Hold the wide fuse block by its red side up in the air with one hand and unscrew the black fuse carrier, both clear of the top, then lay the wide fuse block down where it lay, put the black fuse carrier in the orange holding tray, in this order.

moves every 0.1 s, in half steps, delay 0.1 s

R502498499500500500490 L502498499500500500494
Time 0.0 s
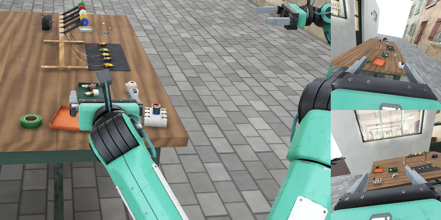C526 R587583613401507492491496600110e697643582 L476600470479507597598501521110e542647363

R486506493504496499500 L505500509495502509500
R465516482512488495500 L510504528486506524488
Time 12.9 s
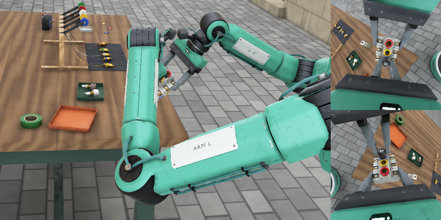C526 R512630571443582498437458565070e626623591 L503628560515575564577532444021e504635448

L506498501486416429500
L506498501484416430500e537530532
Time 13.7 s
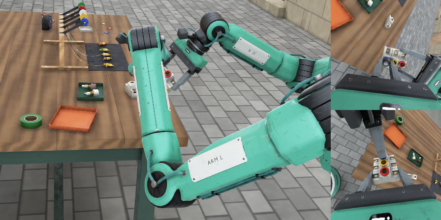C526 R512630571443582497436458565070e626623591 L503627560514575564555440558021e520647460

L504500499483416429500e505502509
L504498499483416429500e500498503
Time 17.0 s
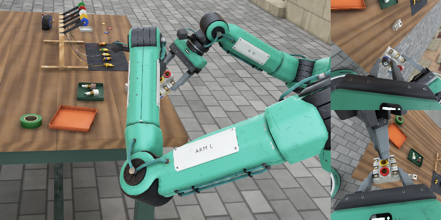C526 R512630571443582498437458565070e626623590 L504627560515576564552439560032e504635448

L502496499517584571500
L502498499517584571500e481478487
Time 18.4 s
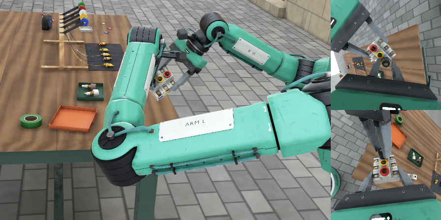C526 R512630570443582498437458565070e626623590 L504628560515576564458563435032e489614437

L502496499516584570500
L502496499512562552500
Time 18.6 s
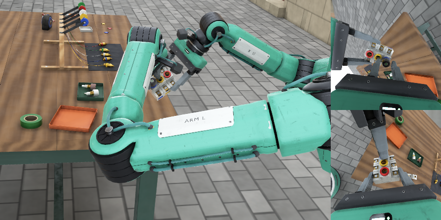C526 R512630571443582498437458565070e626623590 L503627560515575564425551457032e488611436

L503498500506528523500
hold
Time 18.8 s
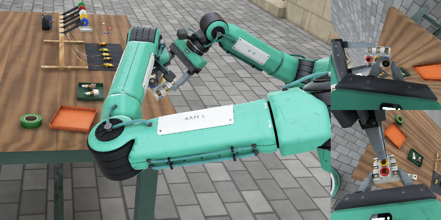C526 R512630570443582498437458565070e626623590 L504627560515575564416544468032e488611436

L503498497500500500480
hold
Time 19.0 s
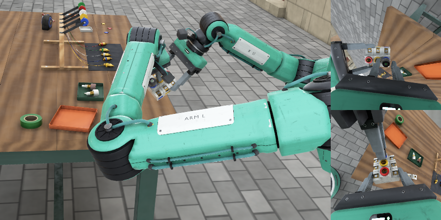C526 R512630571443582498437458565070e626623590 L504627560515575564416544469029e488611435

hold
hold
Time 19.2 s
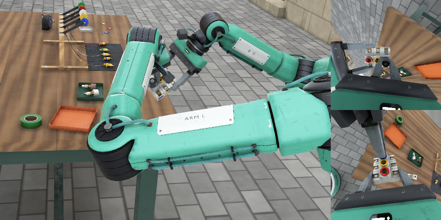C526 R512630570443582498437458565070e626623590 L504627560515575564416544469021e488611435

hold
L503498500496478483500e506512511
L503498500489444452500
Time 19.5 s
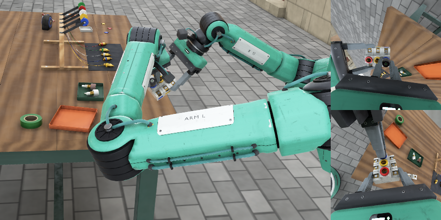C526 R512630571443582498437458565070e626623590 L504627560515575564421548463021e488612436

L503498500485422435500
L502498499484416430500
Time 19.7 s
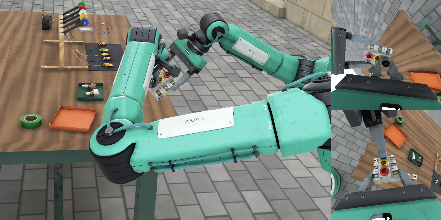C526 R512630571443582498437458565070e626623590 L504627560515575564440559446021e488613436

L502498499484416430500
L503498500484416430500
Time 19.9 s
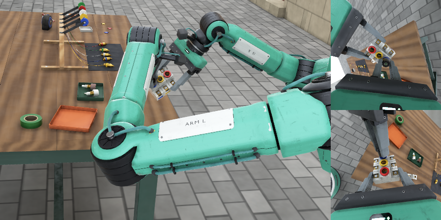C526 R512630571443582498437458565070e626623590 L503627560515575564487566426021e490616437

L503498500484416430500
L503498500487416431500e516528513
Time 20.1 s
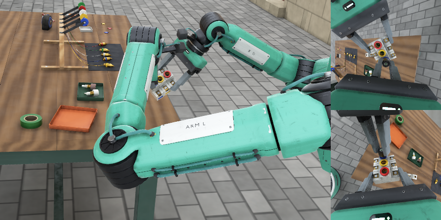C526 R512630571443582498437458565070e626623590 L503627560515576564528559424021e491618438

L503498497486416429500
L503498497486416429500
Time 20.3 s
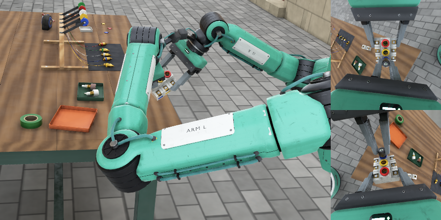C526 R512630570443582498437458565070e626623590 L503627560515575564564542436021e493621439

L503498500484418430500
L503498500484418430500e518528519
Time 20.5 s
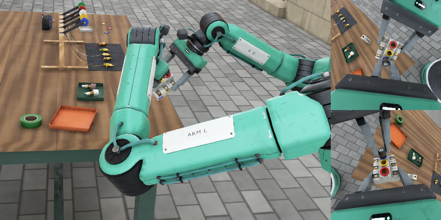C526 R512630570443582498437457565070e626623590 L503627559515575564584524452021e493622439

L503498500484416430500
L503498500484416430500
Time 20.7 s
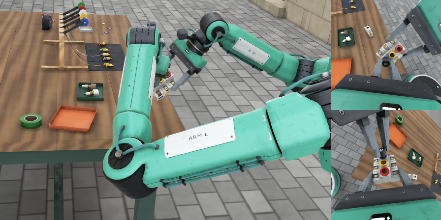C526 R512630571443582498437458565070e626623590 L503627560515575564599491487021e496627442

L503498500484416430500
L504498499484416430500e525530521
